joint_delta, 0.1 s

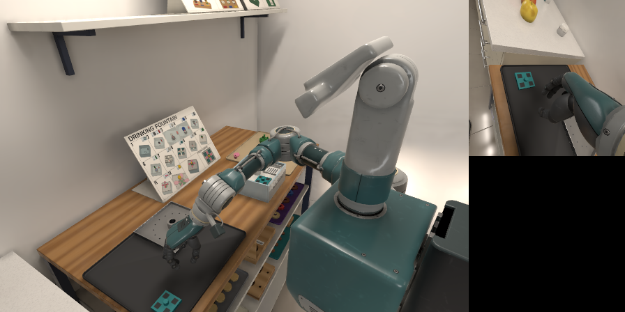R joints 85 24 -93 119 58 -60 46, 414 128 965, 0 0 -100, 55 84 0, 28, tips 15 25 125, 24 68 126, 6 69 126, -10 40 66, -21 39 59. Torso joints 705. Base. Camera -43 392 1565, 61 -63 -48, -73 -68 -3

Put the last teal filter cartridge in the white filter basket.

R493412490455467489545501t500500500i500500500m500500500r500500500l500500500 B500500500
